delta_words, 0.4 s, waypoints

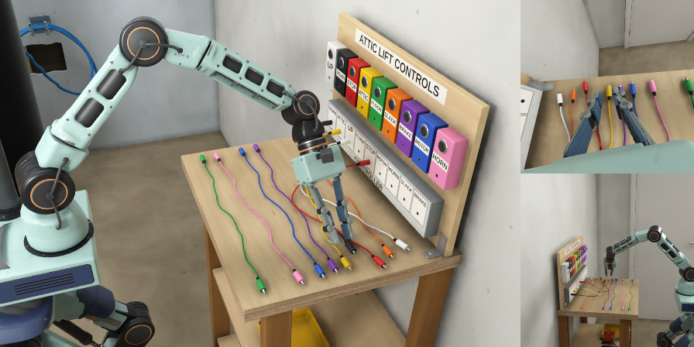R 171 751 904, 31 79 -53, -86 0 -50, 24. Base. Camera 823, 0 55 83, 100 0 0

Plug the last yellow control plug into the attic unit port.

R right 3 down 15 near 11 tipaway 0 B500500500
